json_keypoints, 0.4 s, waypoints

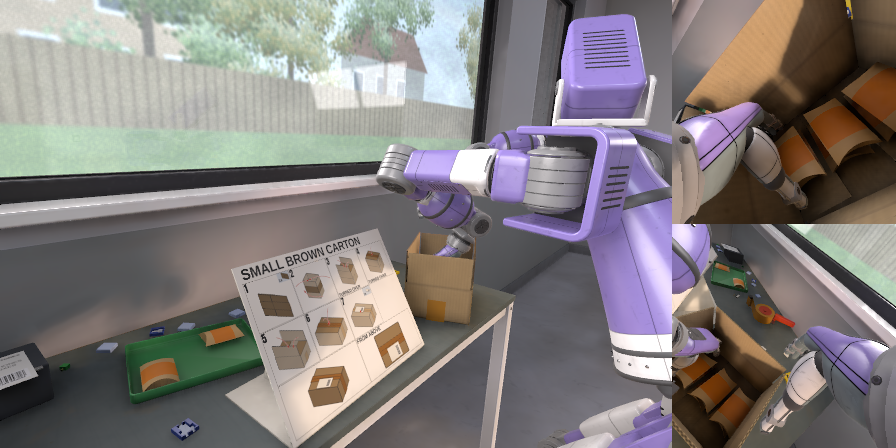R 535 -86 251, -7 5 -100, 62 78 0, 96, tips 15 -13 123, 21 105 124, 4 106 125, -12 107 122. L 406 47 65, -20 2 -98, -78 -60 15, 96, tips 15 12 123, 21 -106 124, 4 -106 125, -13 -107 122. Base. Camera -253 837 477, 81 -54 -22, -55 -83 2
{"right": {"points": [543.2, -91.8, 370.9, 498.8, -131.0, 251.5, 571.0, -40.2, 251.2], "thumb": [14.9, -12.5, 122.9], "index": [20.7, 105.4, 124.3], "middle": [4.1, 106.4, 125.4], "ring": [-12.2, 106.8, 121.7]}, "left": {"points": [429.9, 44.5, 182.6, 360.2, 12.3, 73.6, 451.1, 82.3, 56.5], "thumb": [14.7, 11.7, 122.7], "index": [21.3, -105.7, 124.2], "middle": [4.0, -106.0, 125.2], "ring": [-12.8, -106.5, 121.7]}, "base": [0.0, 0.0, 0.000]}

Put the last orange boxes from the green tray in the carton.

{"right": {"points": [540.5, -89.8, 371.3, 496.9, -129.2, 251.7, 568.7, -38.1, 251.7], "thumb": [14.9, -12.6, 123.1], "index": [20.6, 106.4, 123.7], "ring": [-12.2, 106.6, 121.8]}, "left": {"points": [441.9, 52.6, 338.9, 372.7, 22.4, 229.2, 466.2, 89.1, 213.1], "thumb": [14.8, 12.3, 122.9], "index": [21.3, -105.1, 124.3], "middle": [4.1, -105.8, 125.2], "ring": [-12.7, -106.2, 121.6]}, "base": [0.1, 0.3, 0.000]}
